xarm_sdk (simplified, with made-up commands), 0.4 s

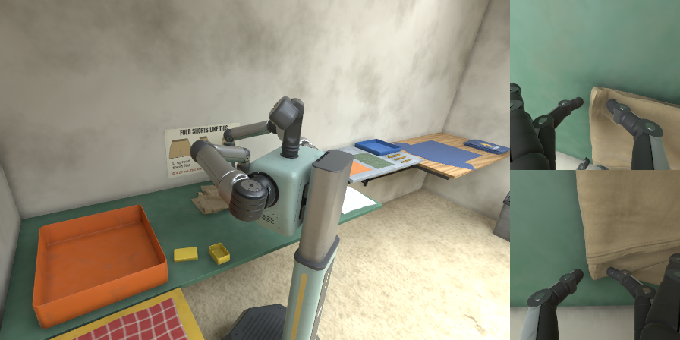R 616 -372 37, 4 -2 -100, 37 93 0, 34, tips 0 -27 145, 23 103 129, 0 25 147, -23 103 129. L 389 -271 39, 4 -31 -95, 46 85 -26, 34, tips 0 27 145, 23 -103 129, 0 -25 146, -23 -100 131. Base. Camera -324 871 830, 47 -78 -42, -84 -54 7
right.set_servo_cartesian([616.2, -372.5, 36.8, 180.0, 2.5, 158.3])
right.set_gripper_position(232)
right.move_thumb(0.0, -26.9, 144.8)
right.move_index(23.0, 102.6, 129.2)
right.move_middle(0.0, 25.2, 146.6)
right.move_ring(-23.0, 102.7, 129.1)
left.set_servo_cartesian([388.9, -270.5, 38.8, -164.6, 10.1, 154.6])
left.set_gripper_position(230)
left.move_thumb(0.0, 26.5, 144.5)
left.move_index(23.0, -102.6, 129.1)
left.move_middle(0.0, -25.4, 146.4)
left.move_ring(-23.0, -100.4, 131.2)
base.move(0.0, 0.0, 0.0)

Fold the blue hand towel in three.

right.set_servo_cartesian([613.8, -374.1, 55.2, 180.0, 2.5, 158.3])
right.set_gripper_position(337)
right.move_thumb(0.0, -35.1, 144.9)
right.move_index(23.0, 102.7, 129.5)
right.move_middle(0.0, 33.3, 146.6)
right.move_ring(-23.0, 102.1, 129.6)
left.set_servo_cartesian([389.4, -266.7, 57.8, -164.8, 10.1, 154.6])
left.set_gripper_position(337)
left.move_thumb(0.0, 34.8, 144.5)
left.move_index(23.0, -102.5, 129.0)
left.move_middle(0.0, -32.4, 146.4)
left.move_ring(-23.0, -103.2, 128.5)
